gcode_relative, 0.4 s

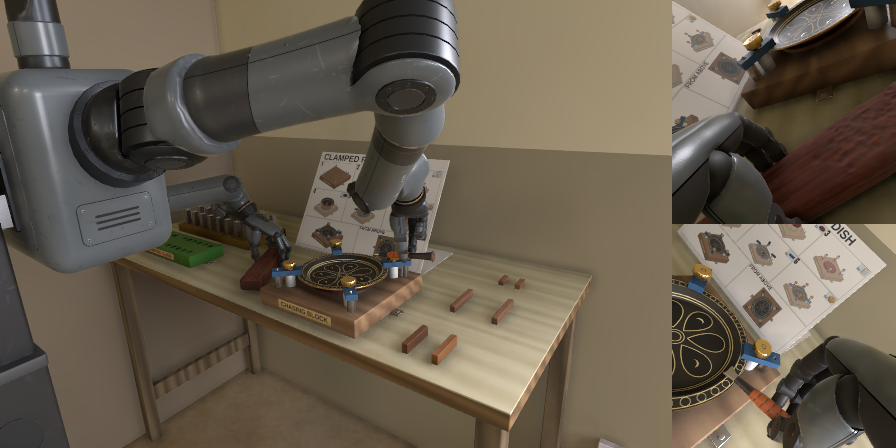R 531 -281 143, 1 0 -100, 94 34 1, 6, tips 17 37 123, 25 62 124, 6 58 124, -14 43 56. L 564 168 17, -7 -4 -100, -51 86 0, 48, tips 16 -15 123, 27 -79 125, 6 -78 124, -13 -41 63. Base. Camera -202 -710 469, 74 61 -29, 63 -78 -4

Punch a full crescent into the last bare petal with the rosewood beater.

T1 G91 G1 X0.0 Y0.0 Z0.0 A0.0 B0.0 C0.0 S0.0
T2 G91 G1 X1.5 Y-5.2 Z7.7 A0.1 B0.0 C1.3 S32.6
T2 M100 (thumb) 0.0 -1.8 -1.4
T2 M100 (index) -0.5 1.8 -0.8
T2 M100 (middle) 0.0 1.5 -0.6
T2 M100 (ring) 0.0 0.0 -1.4
